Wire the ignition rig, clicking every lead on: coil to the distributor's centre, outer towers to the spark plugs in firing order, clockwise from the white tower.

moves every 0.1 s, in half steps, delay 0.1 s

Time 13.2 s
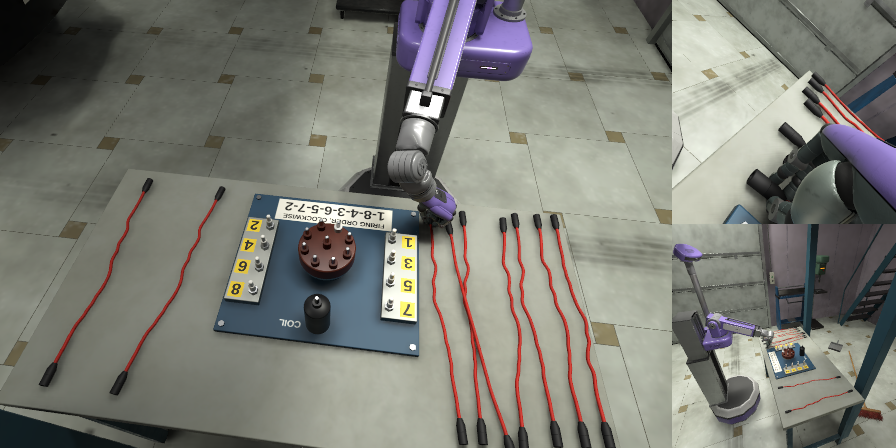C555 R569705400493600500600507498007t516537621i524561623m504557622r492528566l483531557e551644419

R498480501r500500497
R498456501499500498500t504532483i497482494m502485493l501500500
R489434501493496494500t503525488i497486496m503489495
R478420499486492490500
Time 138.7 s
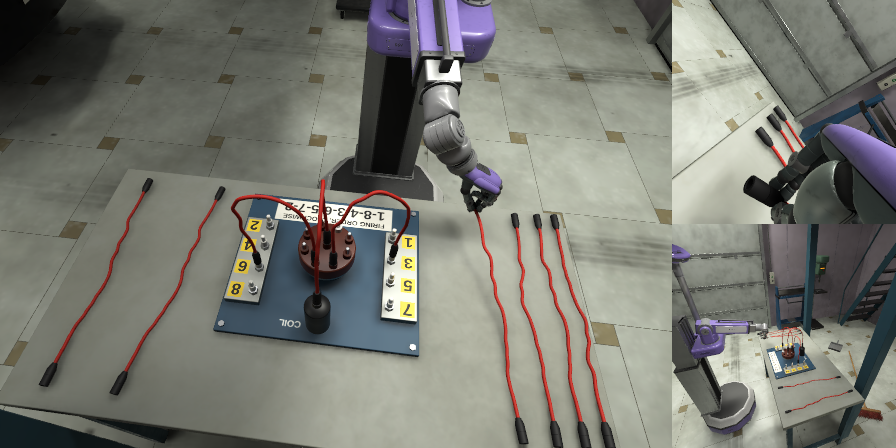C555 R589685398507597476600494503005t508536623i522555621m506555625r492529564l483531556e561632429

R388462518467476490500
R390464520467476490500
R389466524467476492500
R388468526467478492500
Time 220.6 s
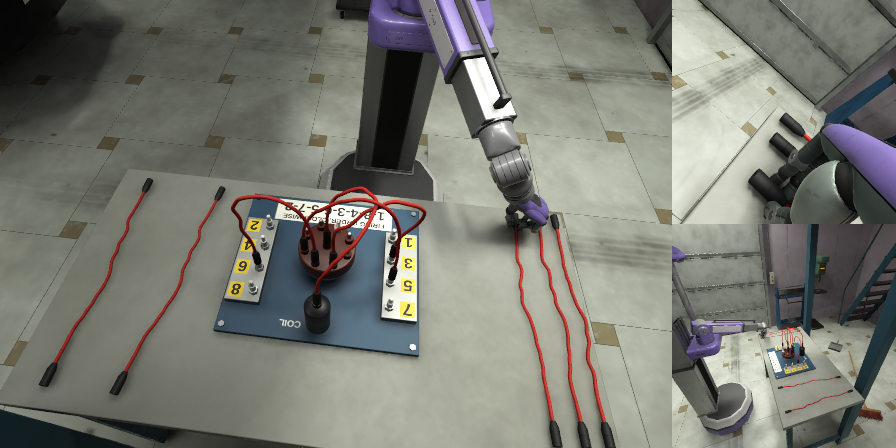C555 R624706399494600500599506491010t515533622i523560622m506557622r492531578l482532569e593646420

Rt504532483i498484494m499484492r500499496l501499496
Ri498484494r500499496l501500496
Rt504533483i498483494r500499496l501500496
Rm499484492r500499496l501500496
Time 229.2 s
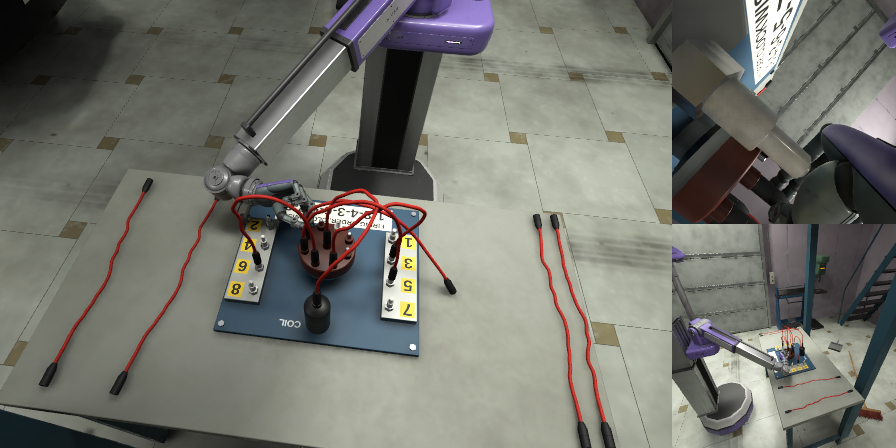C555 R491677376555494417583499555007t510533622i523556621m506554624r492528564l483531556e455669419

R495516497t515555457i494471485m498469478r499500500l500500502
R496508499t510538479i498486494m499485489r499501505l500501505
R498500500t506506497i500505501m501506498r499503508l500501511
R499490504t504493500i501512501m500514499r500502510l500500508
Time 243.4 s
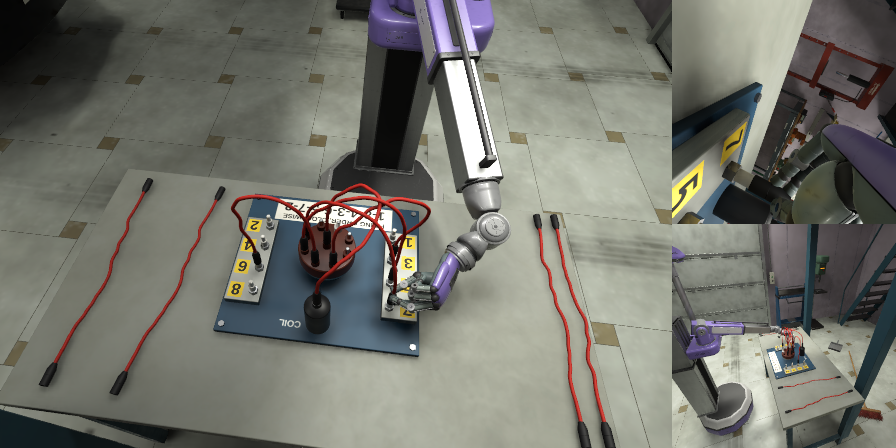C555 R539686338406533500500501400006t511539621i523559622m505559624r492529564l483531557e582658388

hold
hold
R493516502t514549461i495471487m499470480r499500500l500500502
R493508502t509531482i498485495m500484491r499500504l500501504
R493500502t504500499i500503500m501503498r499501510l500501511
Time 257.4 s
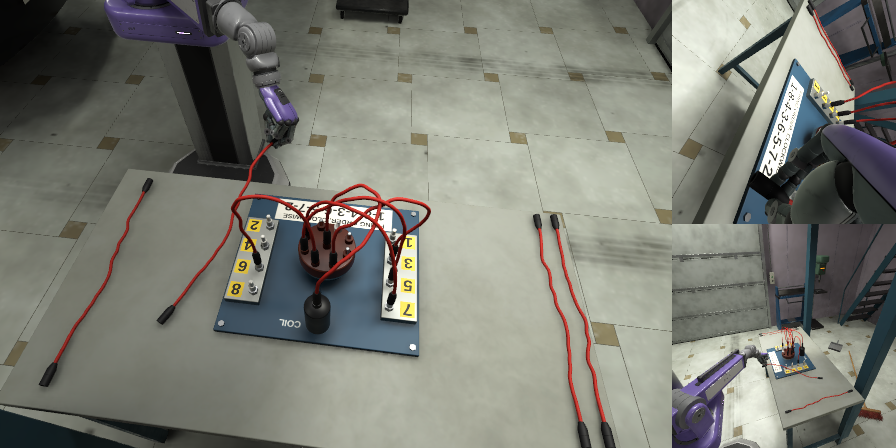C555 R469672435461588471584521450009t516535621i523560622m508558622r492528564l483531557e445617477

R554462524458504504500
R558460516454500501500
R566460500455498505500
R576462478458498510500
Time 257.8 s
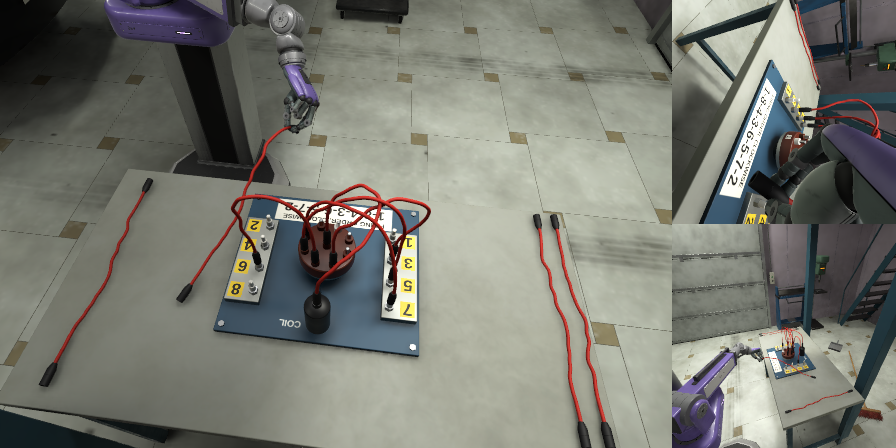C555 R483662439457572445582505443009t516535621i523560622m508558622r492528564l483531557e460619494

R579472447463502516500
R574482426467504518500
R565492411470502521500
R557500405472500520500
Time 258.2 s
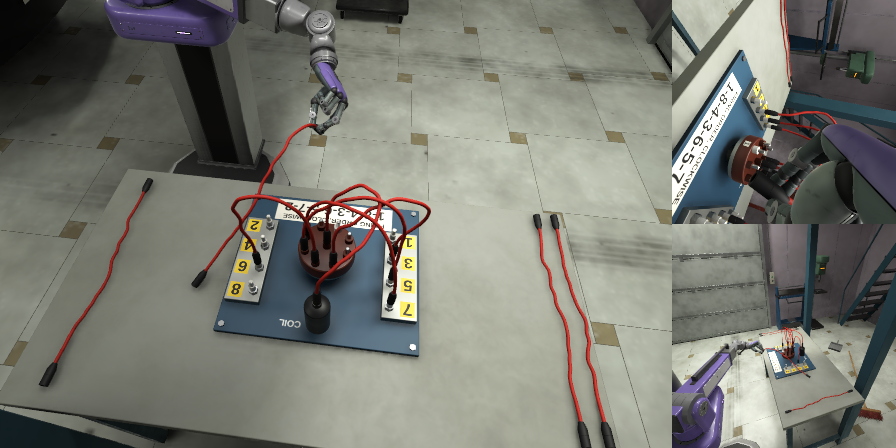C555 R497657429450552431581500441009t516535621i523560622m508558622r492528564l483531557e476623490

R550506399475496518500
R544512396475492518500
R537518394475492518500
R529520392478490515500
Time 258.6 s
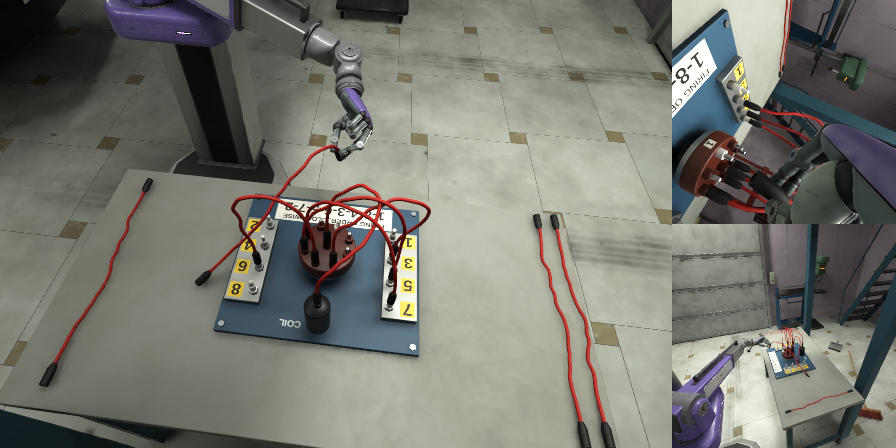C555 R509657408445531422582500442009t516535621i523560622m508558622r492528564l483531557e492632475

R519522389481490512500
R509522391483492510500
R502522391487494509500
R495520394490496506500
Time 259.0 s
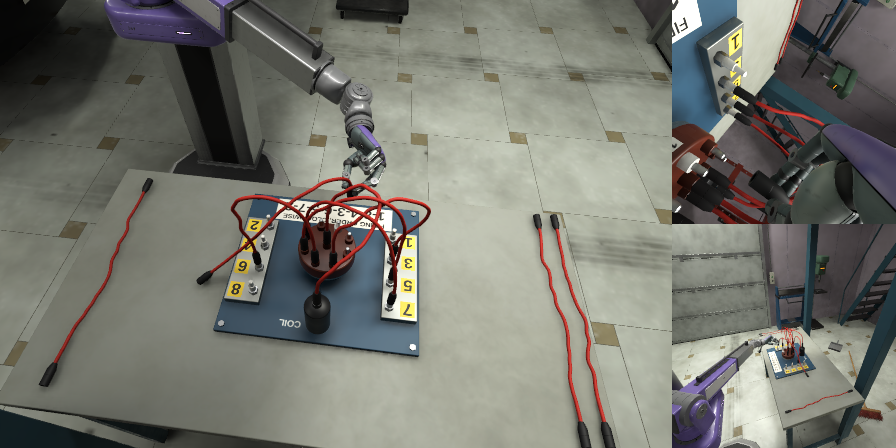C555 R516661382448513416585500447009t516535621i523560622m508558622r492528564l483531557e498646451

R490520407493496504500
R488522423
R489526446498498501500
R488526464
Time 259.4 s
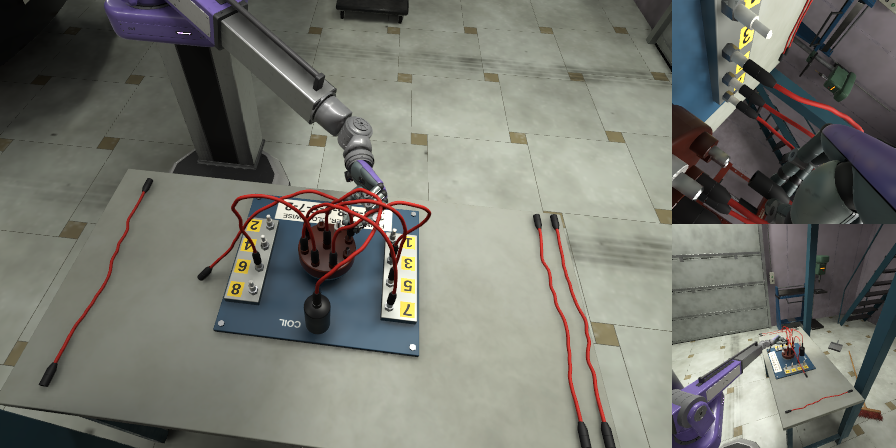C555 R515666364449507414586500449009t516535621i523560622m508558621r492528564l483531557e498652436

R492516484
hold
hold
R498498501
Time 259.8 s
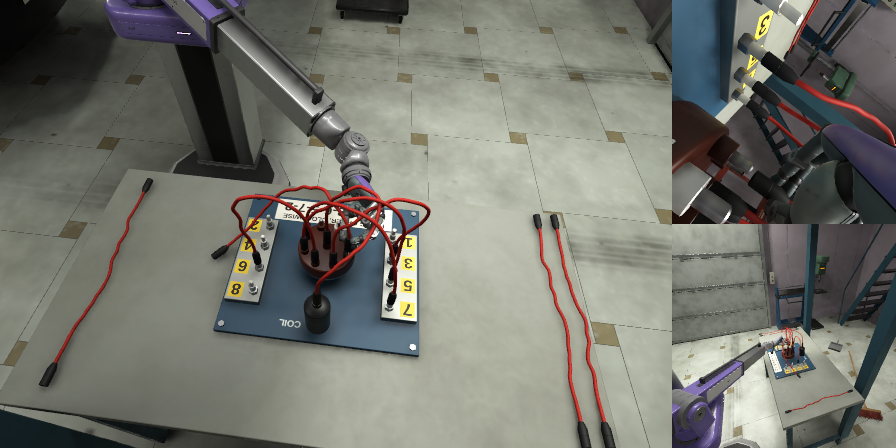C555 R514669361450507414586500449009t516535621i523560622m508558621r492528564l483531557e497655434

hold
hold
hold
R498502508
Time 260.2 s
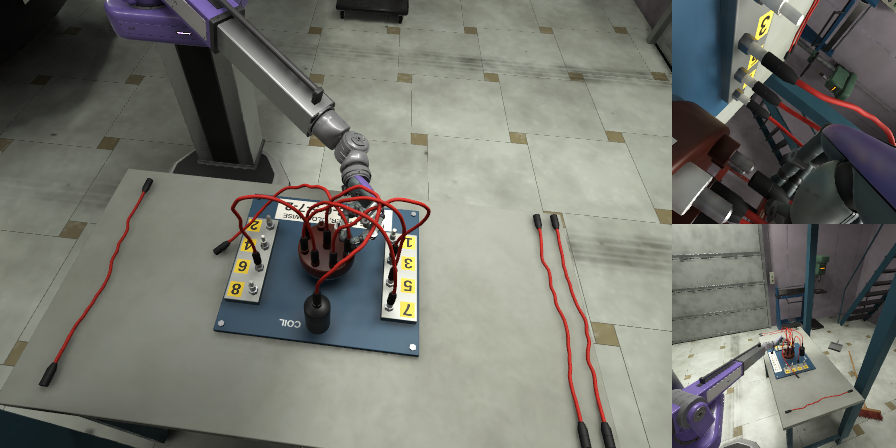C555 R514669361450507414586500449009t516535621i523560622m508558621r492528564l483531557e497655434

R499506512
R500508510
R499506504
R498508501
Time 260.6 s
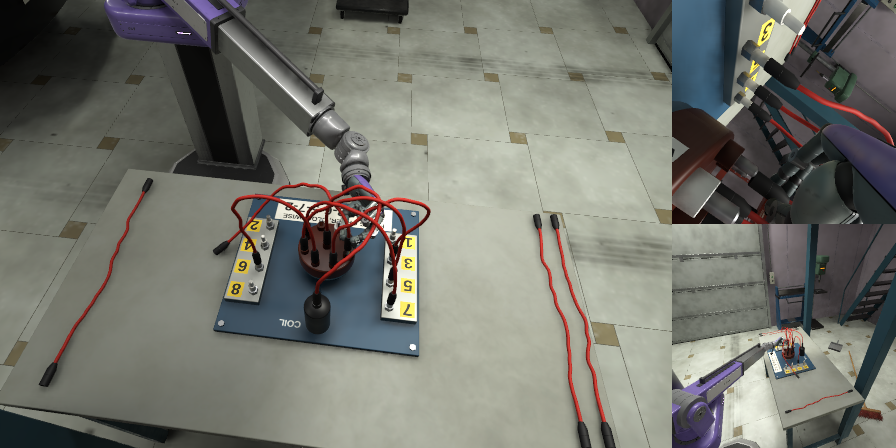C555 R514671362450507414586500449009t516535621i523560622m508558621r492528564l483531557e497656435

R498510501
hold
hold
R498498500
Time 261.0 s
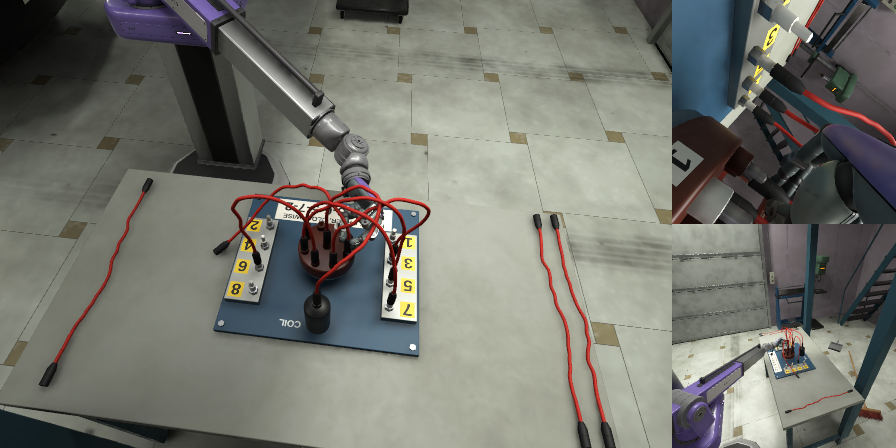C555 R514673362450507414586500449009t516535621i523560622m508558621r492528564l483531557e497658435

hold
hold
hold
hold
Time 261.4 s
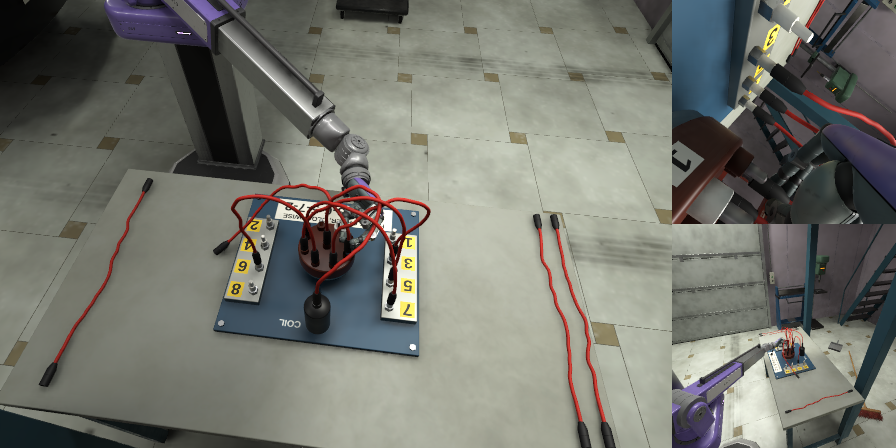C555 R514673362450507414586500449009t516535621i523560622m508558621r492528564l483531557e497658435

R498496500
hold
hold
R498504500501496502500t505537478i497480493m497482491r499501499
R498510500503492503500t509550460i495470486m496473483
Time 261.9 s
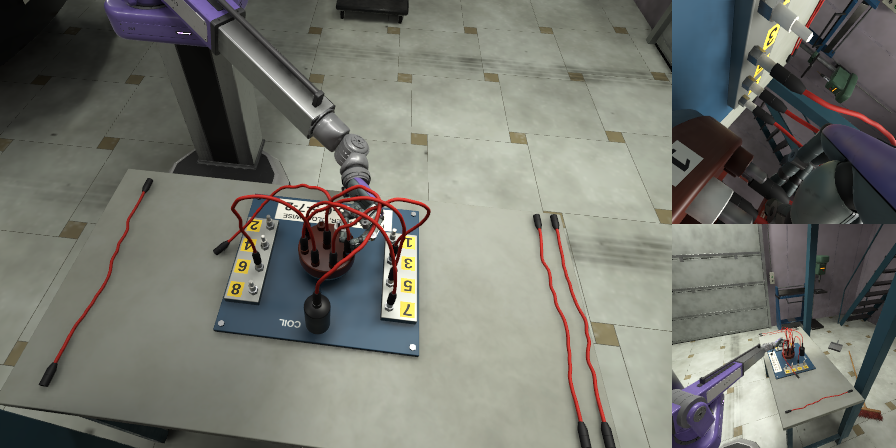C555 R514673362450507414586500450009t516535621i523560622m508558621r492528564l483531557e497658435

R498518500t510551457i494469485m497472482
R498524500t511552456i493468484m498471481
R499528498r500500498l501500500
R497524497
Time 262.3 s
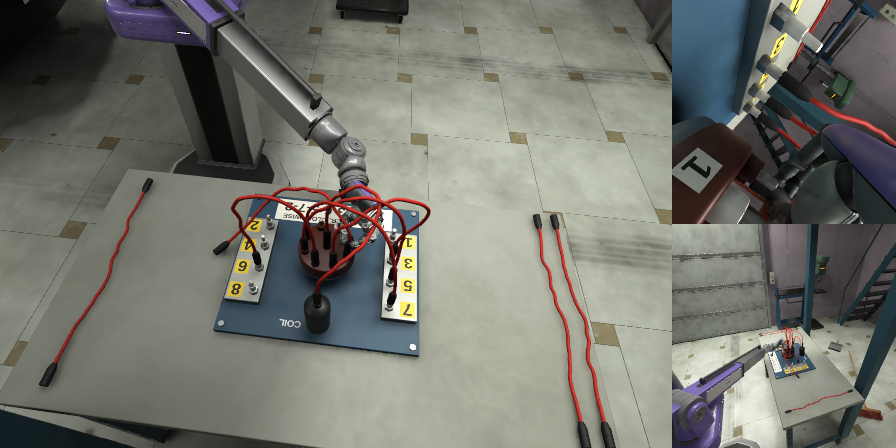C555 R515676362452507412588501452008t513536621i523559622m506558622r492529565l483531557e496660435

R494528500502490499500t513553455i494467483m498469480
R493530502502484499500
R496532501504496501500
R502522499502512500500
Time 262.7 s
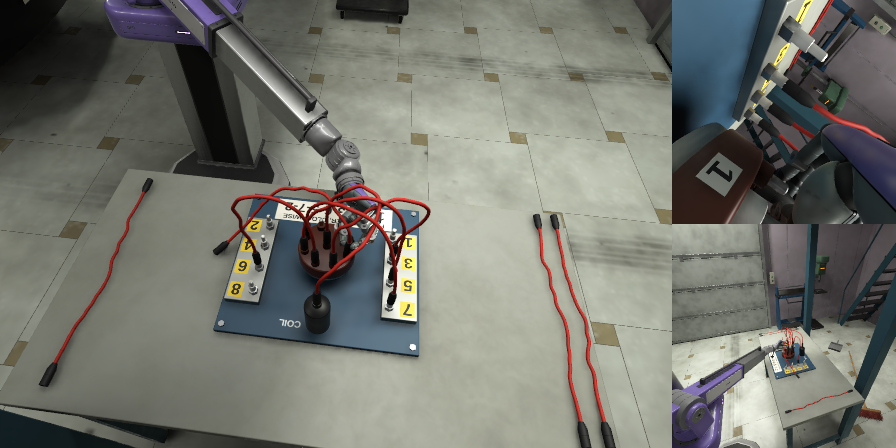C555 R515678363458506409591501458008t510536621i523559622m505558623r492529564l483531556e493662435

R503522495504522501500
R503522495504522501500
R499522498504506501500
R496522501504488501500
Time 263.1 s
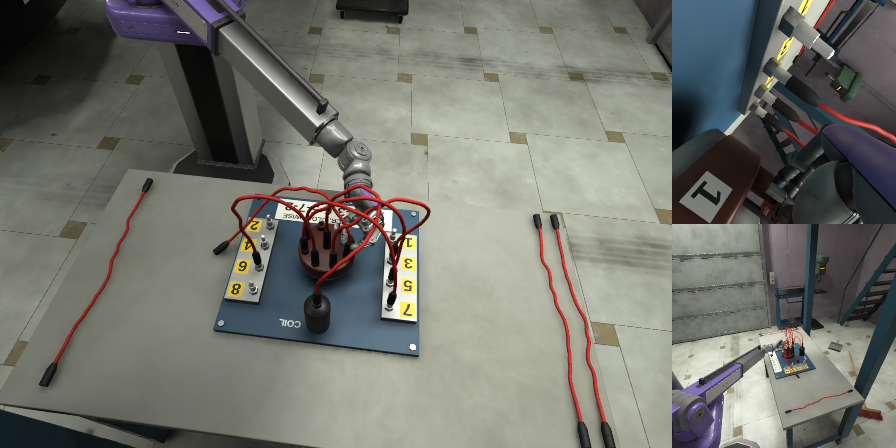C555 R515678362447506416585501447008t509534621i523557622m505557622r492529564l483531556e500663434

R494520500504488501500
hold
hold
R496512499t513547470i496475489m499476485
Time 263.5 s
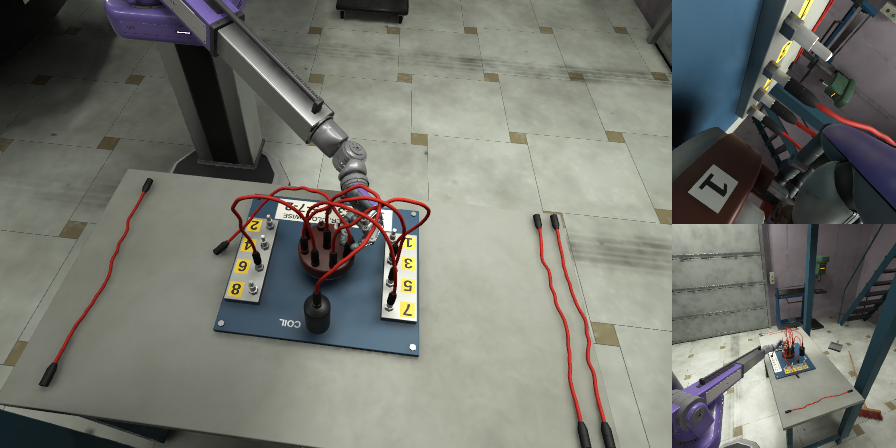C555 R515678362452506413588501452008t509534621i523557622m505557623r492529564l483531556e497663434

R494502499t504518493i499491497m500491496r500500499
R495494497t500499500i499500500m500501500r499500500l499500500
R496484499502498500500i499500500r499500500l499500500
R501470513t499500499i499500500m500501500r500500499l501500500
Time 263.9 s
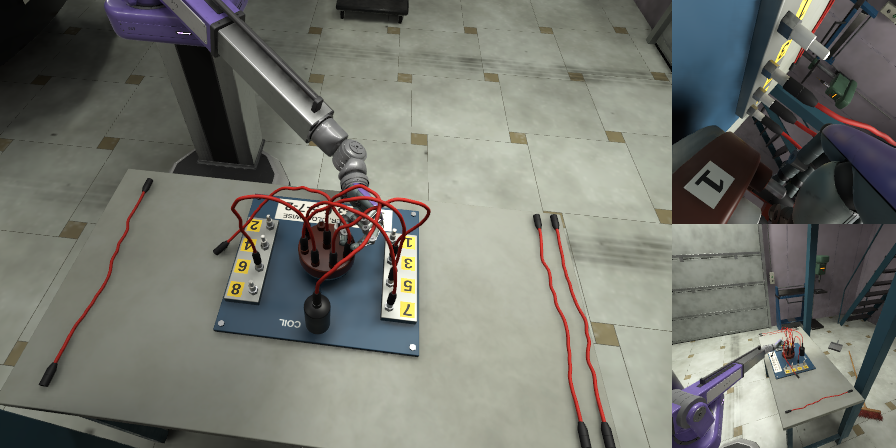C555 R515678362452507412588502452012t510532622i523559622m505559623r492529564l482531556e496662435

R511458530t499500499i501500500m500501500r501500500l501500500
R518456554501492502500t499497500i500502501m500503500
R515460572502484507500t501494501i501507501m500507500r500500503l500500502
R492472574505468514500t504493501i500510501m500509500r499500503l500500508
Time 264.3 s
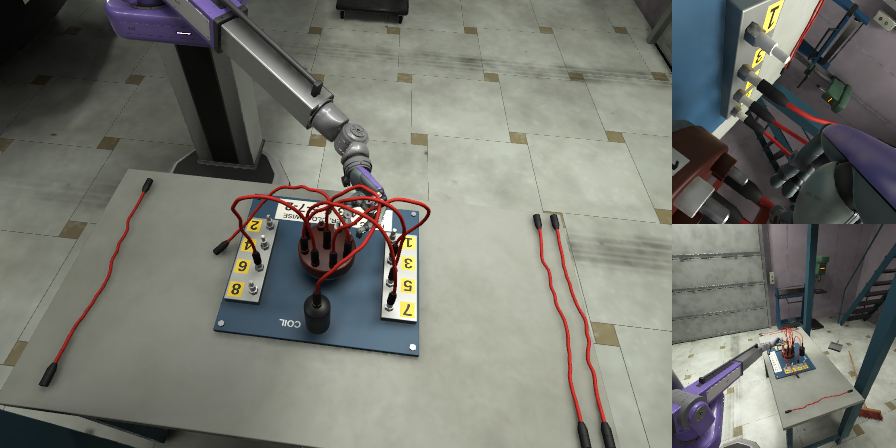C555 R518669372458507410591504458017t509530621i523562623m505562623r493529565l483531557e495653444

R466488570507454520500t505495501i501508500r499501509l500500506
R441496562509448523500i500504500m501503500r499501506l500501509
R427500552511448523500t502500500i500500499m501501500l500501506
R423502543513452524500i500499499r500501503l500501505
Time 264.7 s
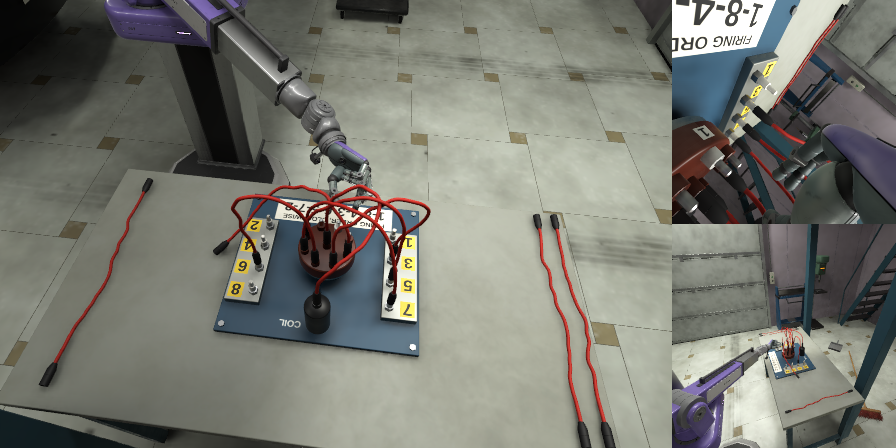C555 R511667384486508401597518488028t514525622i523569624m506568623r492530573l482531565e477648452

R421502538511454523500t501501500r500501503l500502504
R420498532511456521500r500501503l500501502
R419500527511458521500r500501503l500501502
R412504523513458522500l500500502
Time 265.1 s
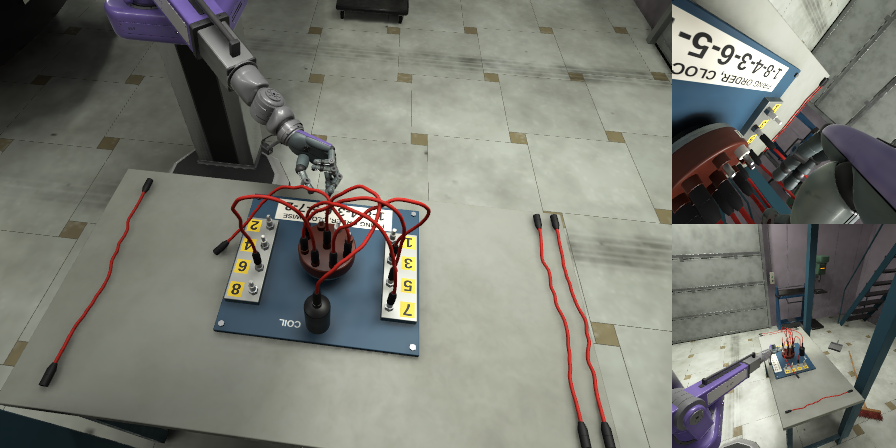C555 R496667392517516403591534522027t515526622i523568623m506569623r492531577l482532568e451640453

R408504521515456524500l500500502
R403506515516456527500
R399510508518454529500
R398516497518452527500
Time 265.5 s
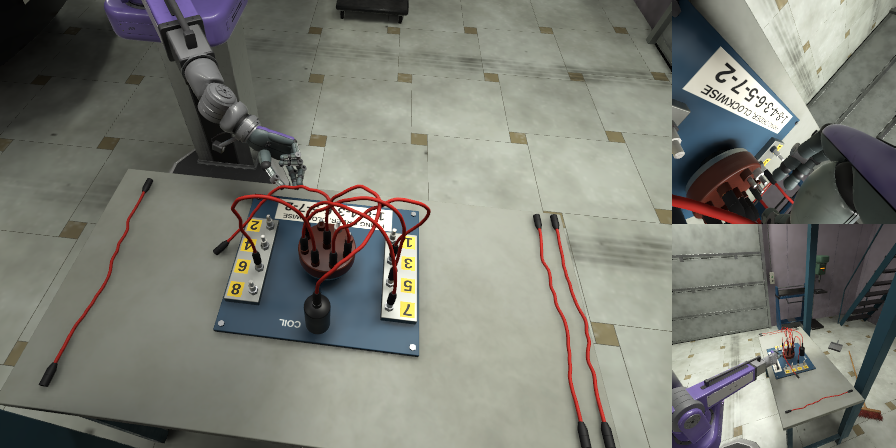C555 R478669397543530415572546552027t515526622i523568623m506569623r492531578l482532570e429633448

R394522486516450527500
R391530473516446527500
R392538461518444529500
R398546448518446527500
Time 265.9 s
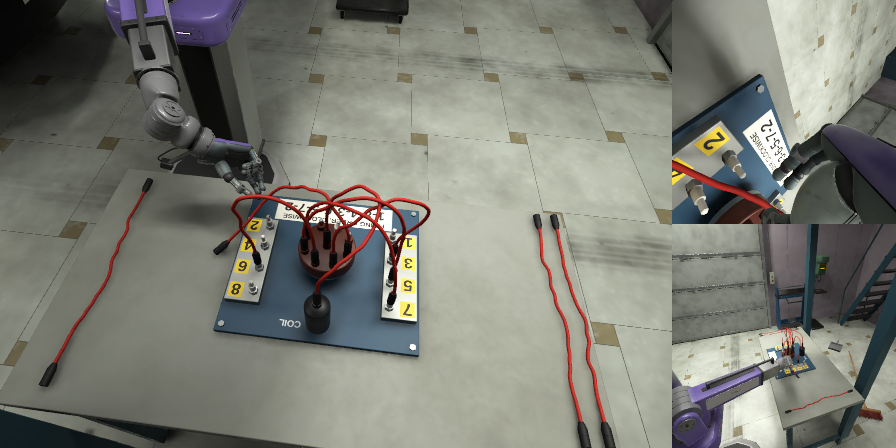C555 R457675394564548440537549579027t515526622i523568623m506569623r492531578l482532570e412629430

R407550442518448525500
R423546446516456520500
R435542453512462517500
R448534462509470513500
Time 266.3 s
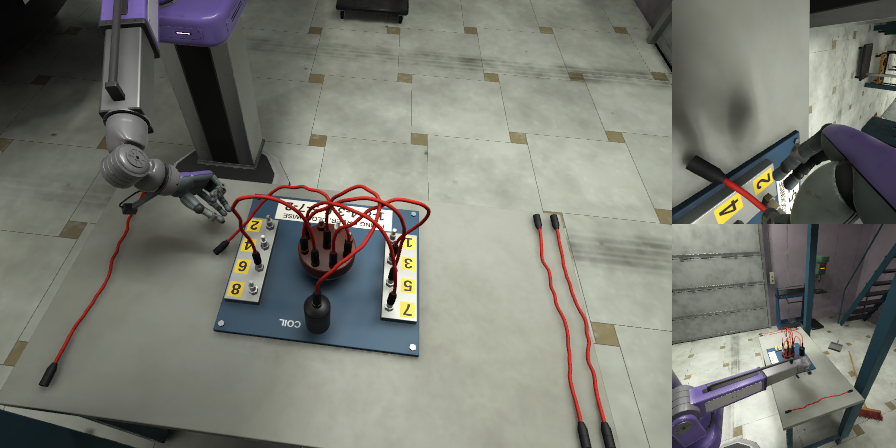C555 R438686384571565474495542591027t515526622i523568623m506569623r492531578l482532570e402634397

R462524472508478510500
R477512484
R491504494501496502500
hold
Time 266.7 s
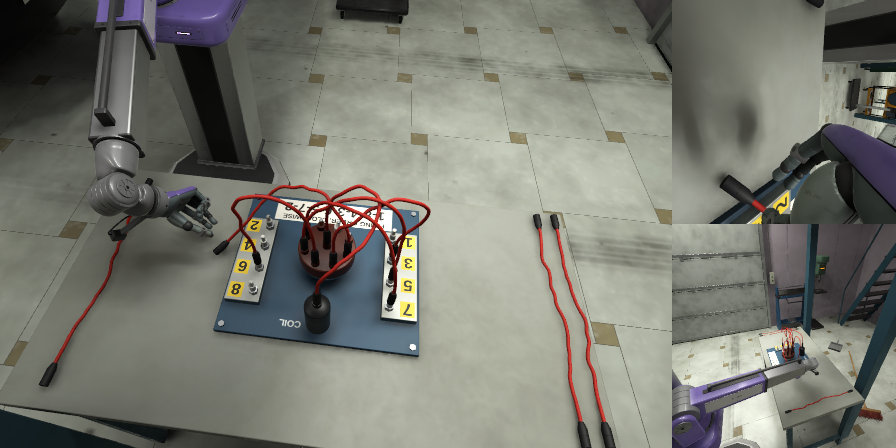C555 R433690380570569483484538591027t515526622i523568623m506569623r492531578l482532570e401637389

hold
R499508496507496496500
R499520487516490492500
R498526483519488488500
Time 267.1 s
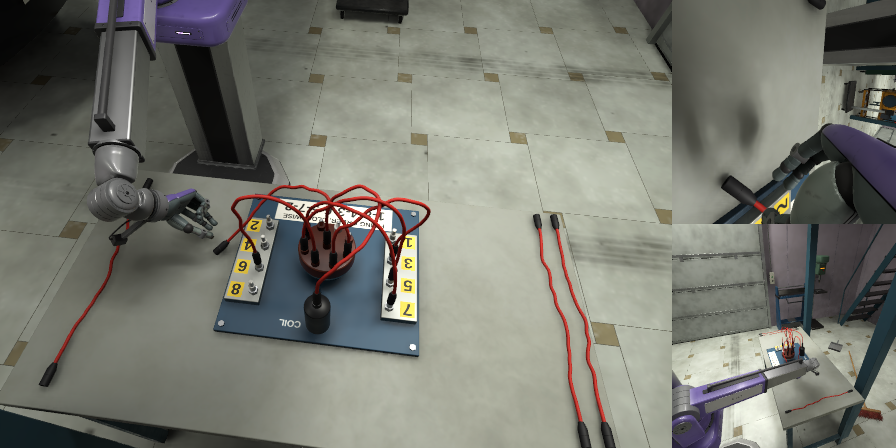C555 R434691379572568488483535592027t515526622i523568623m506569623r492531578l482532570e401639387

R501528486517490488500
R510530492510494492500
R519530497
R519524499
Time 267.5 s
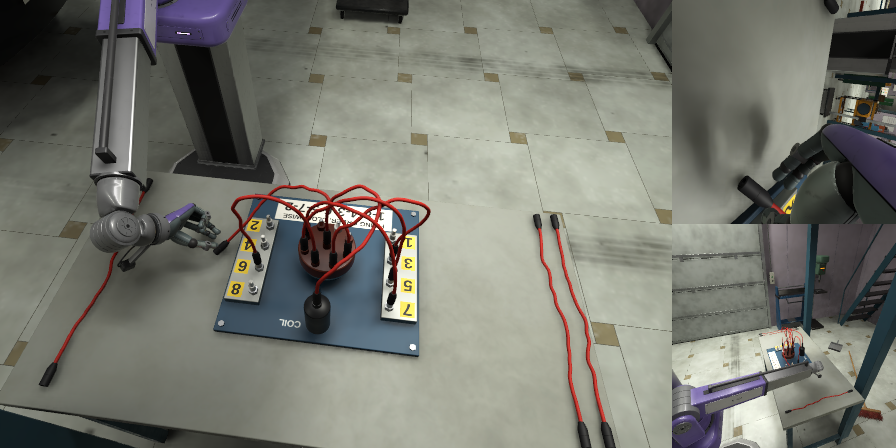C555 R436699377577564499479526594027t515526622i523568623m506569623r492531578l482532570e402650376

R514514501500500500500
R508504502
hold
hold
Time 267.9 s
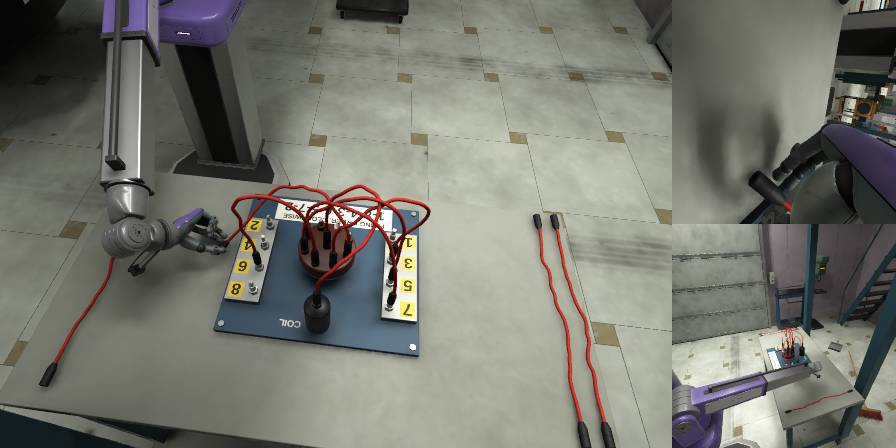C555 R438701376577564499479526594027t515526622i523568623m506569623r492531578l482532570e404652376

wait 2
Rt500502500m500498500
Rt500505500i500497500m500495500
Rm500495500
R498498501t500505500i500497500m500495500
Rt500504500i500497500m500495500
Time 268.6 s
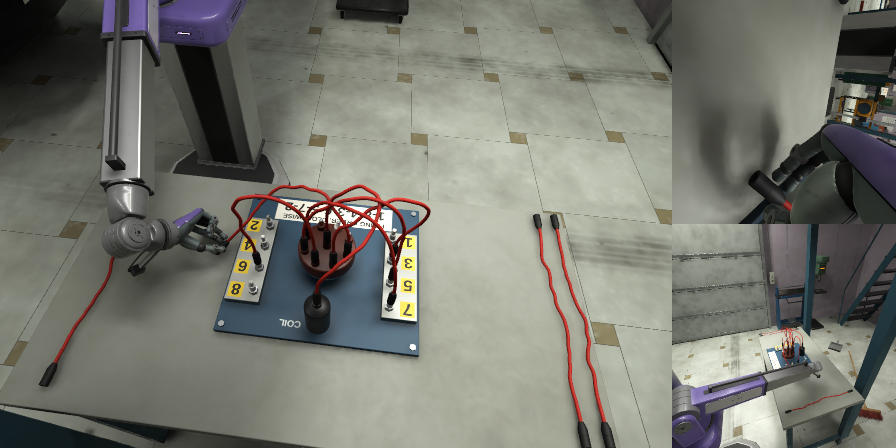C555 R438701376577564499479526594019t515531622i523566623m506564623r492531578l482532570e404652376

Rt500504500i500497500m500495500
Rt500504500i500497500m500494500
Rt500504500i500496500m500494500
Rt500499500m500499500
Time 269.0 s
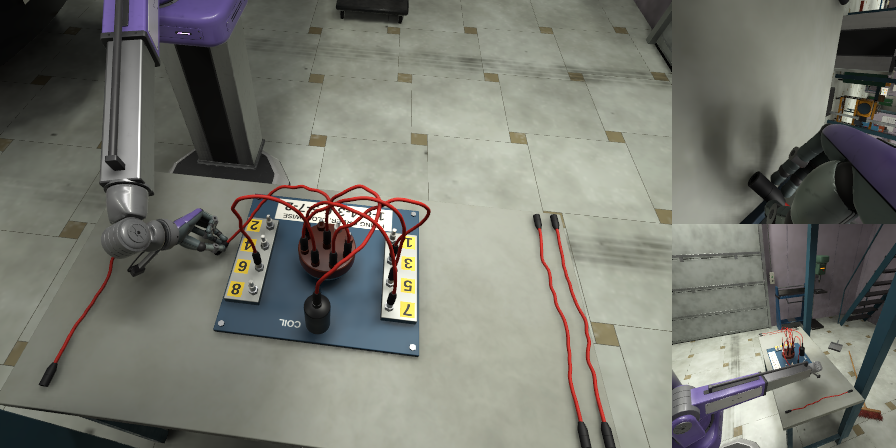C555 R438701376577564499479526594011t515535622i523563623m507558623r492531578l482532570e404652376

Ri500497500
Ri500496499
Ri500496499
Ri500496499
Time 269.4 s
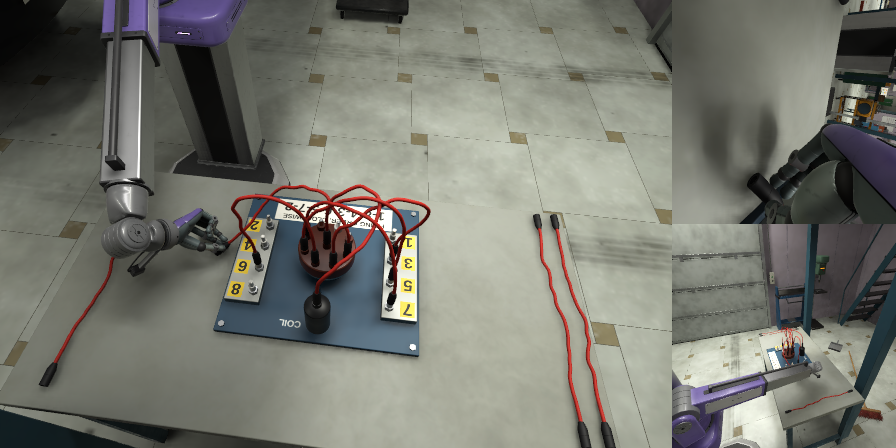C555 R438701376577564499479526594010t515534622i523559622m506558623r492531578l482532570e404652376

Ri500501500
Rt501511496m499494497r500500498l501500500
Rt503522492i499496499m499489495r500499496l501499497
Rt504528487i498490497m499486493l502499496
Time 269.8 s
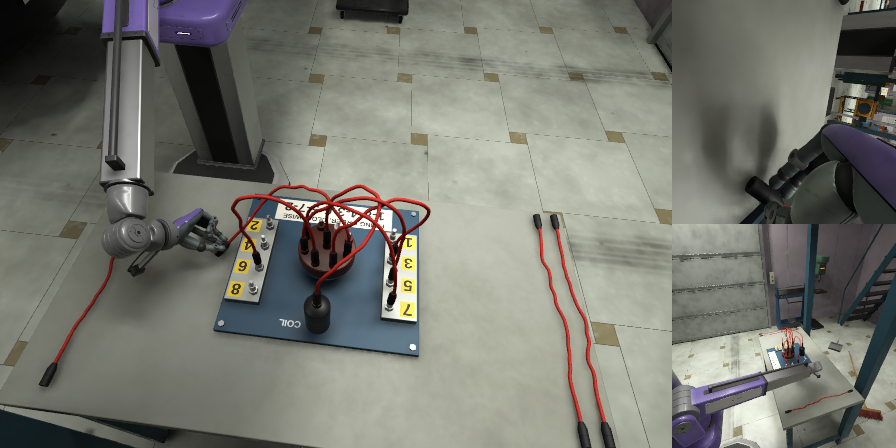C555 R438701376577564499479526594005t515537621i524559622m506555622r492531578l482532570e404652376

Rt502514494i498490497m500492496r500499496
Rt500504498i499498499m500497499r500499496l501499496
Rt500504498i499497499m500496499r500499496l501499496
Rt498493504i501503501m500503503r499501504l499502505
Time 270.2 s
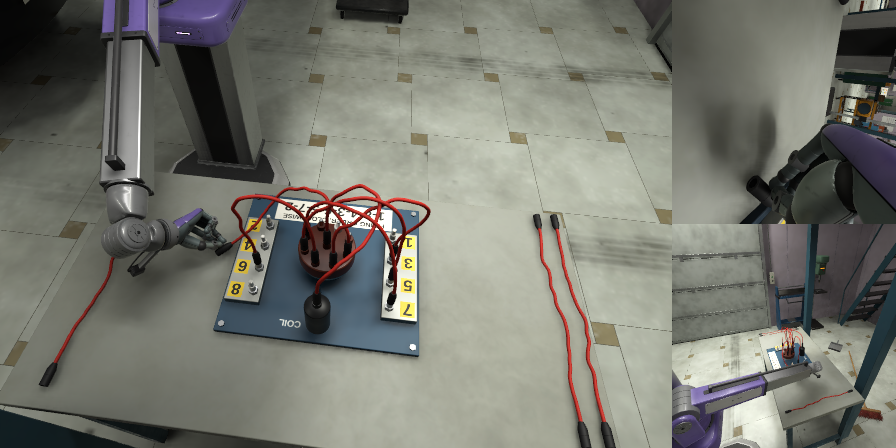C555 R438701376577564499479526594000t517547618i523556621m506551620r492530573l483531565e404652376

Rt498495504i501503501m500501502l499502507
Ri501502501
Rt499500502i500498500
Ri500496499
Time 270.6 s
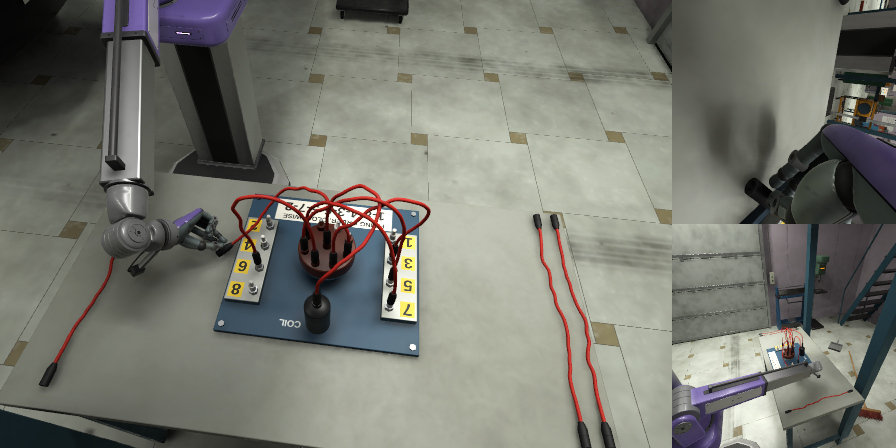C555 R438701376577564499479526594000t516543621i524559622m506552623r491531578l482532570e404652376

Ri500495499
Ri500496499m500499500
Rt499499500i500498499m500501500
Rt499494500i500503501m500505500
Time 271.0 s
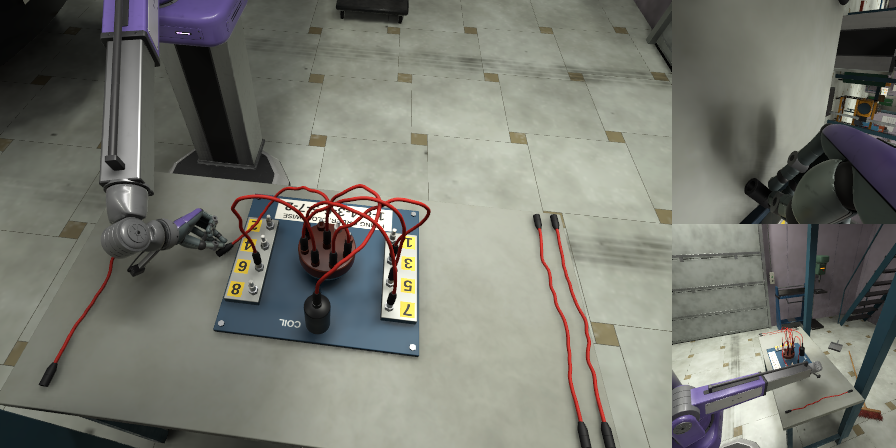C555 R438701376577564499479526594000t516543622i524554621m506552623r491531579l482532570e404652376

Rt499489500i500507502m500509500
Rt499487500i500510502m500511500
Rt500488500i500511501m500511500
R498496501m500508500
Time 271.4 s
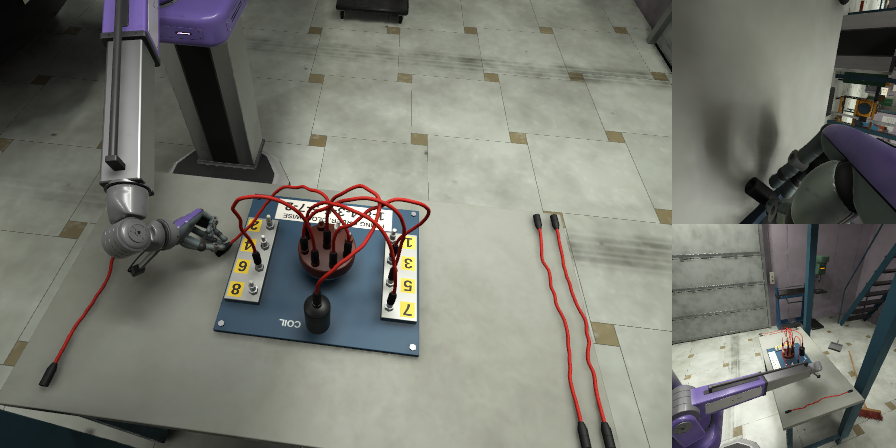C555 R438701376577564499479526594015t515532622i524562623m506562623r491531579l482532570e404652376

Ri500505500m500505500
hold
hold
hold
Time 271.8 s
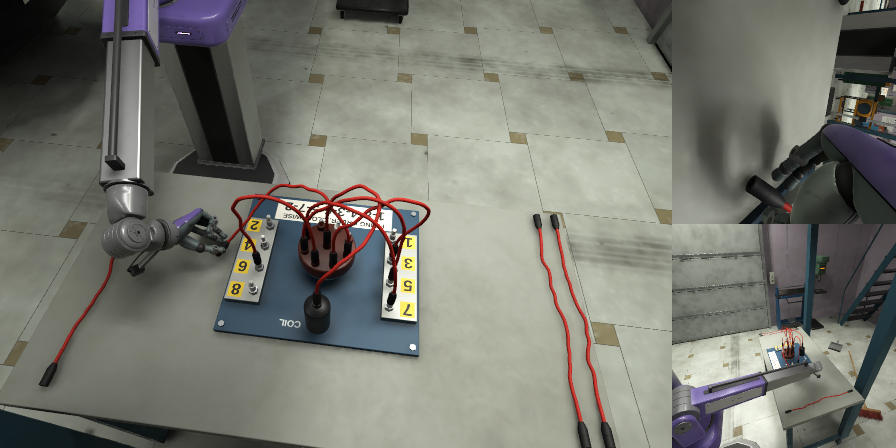C555 R438701376577564499479526594027t515527622i524568623m506569623r491531579l482532570e404652376

hold
R493494502
R485486502
R482472506
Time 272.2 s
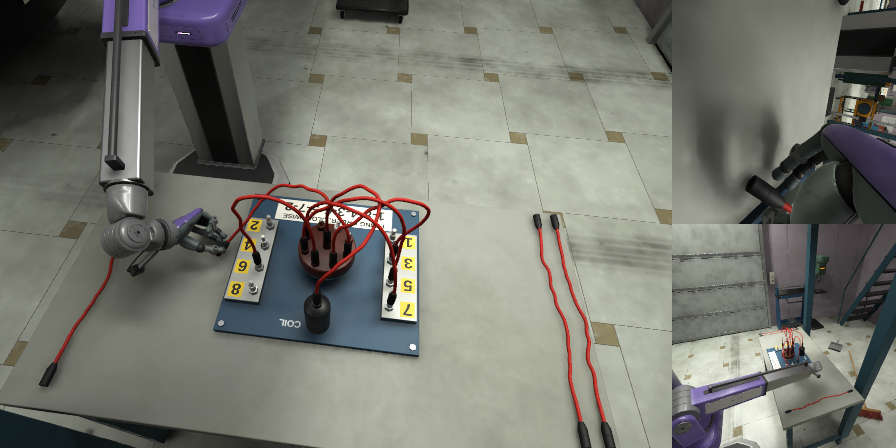C555 R438701376577564499479526594027t515527622i524569623m506569623r491531579l482532570e403652376

R486460513
R490464514
hold
R498494501
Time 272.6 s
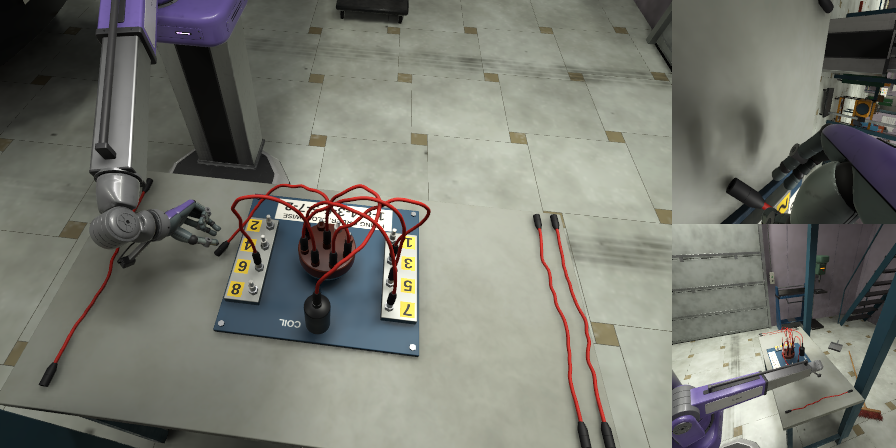C555 R435694378577564499479526594027t515527622i524569623m506569623r491531579l482532570e401646378

hold
hold
R501498502494498507500
R506500501487494519500
